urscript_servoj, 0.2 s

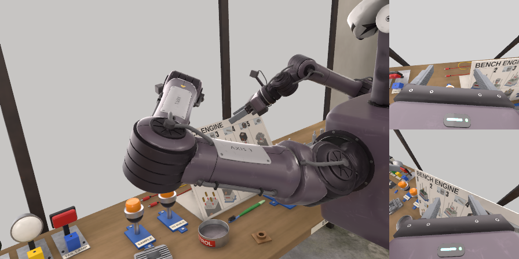R joints 87 47 -62 116 -67 -20 -62, 567 -53 289, 68 45 -58, 55 -83 0, 69. L joints 140 66 -121 117 -54 -9 -51, 588 246 296, 77 -16 -62, -20 -98 0, 100. Torso joints 663. Base. Camera -197 699 618, 76 -56 -33, -61 -79 -6
servoj([1.5215, 0.8215, -1.0816, 2.0277, -1.1760, -0.3558, -1.0798]) # right
rq_move(96) # right
servoj([2.4429, 1.1569, -2.1086, 2.0493, -0.9441, -0.1498, -0.8965]) # left
rq_move(23) # left
set_torso([0.663])
set_base([0.000, 0.000, 0.0000])

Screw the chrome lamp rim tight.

servoj([2.4454, 1.1613, -2.1017, 2.0542, -0.9412, -0.1599, -0.8934]) # left
set_base([0.000, 0.000, -0.0001])
